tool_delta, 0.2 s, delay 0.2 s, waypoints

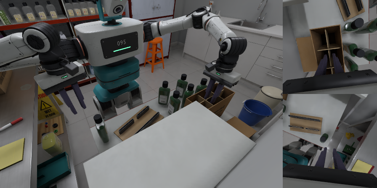R -252 352 335, 0 100 0, -67 0 -74, 26. L 327 431 456, 0 100 0, -52 0 85, 23. Base. Camera 586, -1 65 76, 100 2 0

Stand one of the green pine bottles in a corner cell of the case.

R500500499500500501500 L500500492500499500503 B500500500
